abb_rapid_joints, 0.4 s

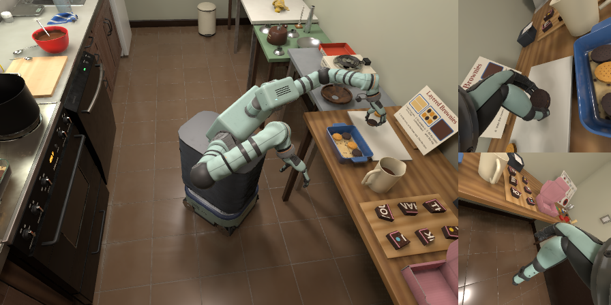R joints 158 96 -86 116 -116 113 -163, 499 -255 1041, 0 0 -100, 100 0 0, 81, tips 13 -10 103, 18 89 104, 3 90 105. L joints 109 90 -54 92 117 -96 55, 642 348 964, 0 1 -100, -100 9 0, 38, tips 13 -13 104, 17 -64 105, 3 -64 105. Torso joints 51. Base. Camera 636 -908 1858, -36 55 -75, 81 59 4
T_ROB_R: MoveAbsJ [157.7,95.8,-86.1,116.4,-116.0,112.5,-163.0], vmax, fine, tool0;
T_ROB_R: g_MoveTo 80.6;
T_ROB_R: Set_thumb [12.6,-10.3,103.3];
T_ROB_R: Set_index [17.8,89.0,104.3];
T_ROB_R: Set_middle [3.4,89.6,105.3];
T_ROB_L: MoveAbsJ [109.4,89.9,-54.0,91.8,117.1,-96.2,54.5], vmax, fine, tool0;
T_ROB_L: g_MoveTo 38.5;
T_ROB_L: Set_thumb [13.1,-12.7,104.3];
T_ROB_L: Set_index [17.3,-63.7,105.1];
T_ROB_L: Set_middle [3.2,-63.8,105.4];
Set_torso [50.7];
Set_base [0.0,0.0,0.0];

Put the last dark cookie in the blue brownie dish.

T_ROB_R: MoveAbsJ [157.7,95.9,-86.1,116.4,-116.0,112.4,-162.9], vmax, fine, tool0;
T_ROB_L: MoveAbsJ [114.2,86.6,-55.4,106.0,117.7,-100.8,73.1], vmax, fine, tool0;
T_ROB_L: g_MoveTo 23.5;
T_ROB_L: Set_thumb [13.2,-19.5,103.4];
T_ROB_L: Set_index [17.5,-60.4,104.9];
T_ROB_L: Set_middle [3.4,-61.5,104.3];
